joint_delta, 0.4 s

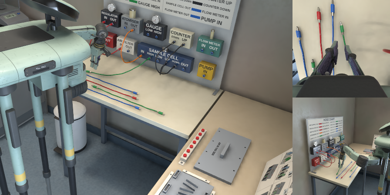R joints -95 105 78 120 -96 -99 -133, 568 277 80, 1 26 -97, 95 29 9, 20. Torso joints 617. Base. Camera -470 -1130 984, 62 57 -54, 71 -70 8

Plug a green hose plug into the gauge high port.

R470494523453520503473500
